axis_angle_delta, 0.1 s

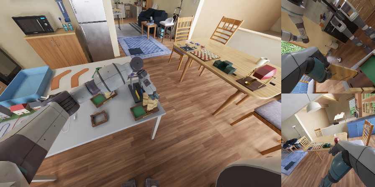R 338 -594 608, 73 31 -61, 36 -93 -5, 119, tips 21 -14 152, 30 130 154, 6 130 155. L 551 -132 215, 11 -42 -90, 94 34 -5, 3, tips 22 -46 153, 31 -68 155, 6 -70 154. Base. Head -4 48. Camera 127 -6 731, 66 -5 -75, -8 -100 0

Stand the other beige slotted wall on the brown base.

right position: 0.0 0.0 0.0
left position: 0.0 0.0 -0.3; rotation: 0.00 0.00 1.00 0.5; gripper: 0.0; thumb: 0.2 -1.9 -0.7; index: -0.1 1.4 -0.5; middle: 0.0 0.5 -0.2
base: 0.0 0.0 0.0
